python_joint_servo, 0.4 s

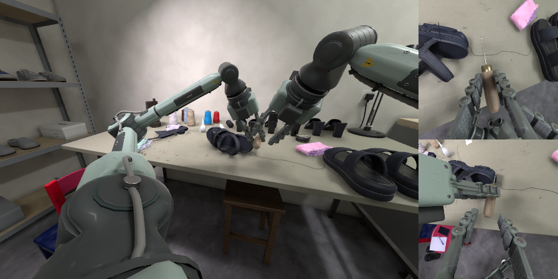R joints 94 -16 -61 80 -107 80 61, 443 350 151, 21 62 -76, 59 -69 -41, 43. L joints 70 91 -38 119 -88 88 74, 483 417 113, 54 -3 -84, 59 -69 41, 23. Torso joints 166. Camera 112 82 286, 44 82 -36, 88 -47 0
right.servo_j([1.640, -0.275, -1.068, 1.403, -1.872, 1.400, 1.066])
right.gripper.move(0.043)
left.servo_j([1.218, 1.597, -0.662, 2.070, -1.529, 1.534, 1.285])
left.gripper.move(0.023)
torso.move(0.166)

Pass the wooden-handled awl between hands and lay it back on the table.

right.servo_j([1.610, -0.326, -1.127, 1.318, -1.898, 1.335, 1.034])
left.servo_j([1.218, 1.597, -0.662, 2.071, -1.528, 1.536, 1.284])
left.gripper.move(0.000)
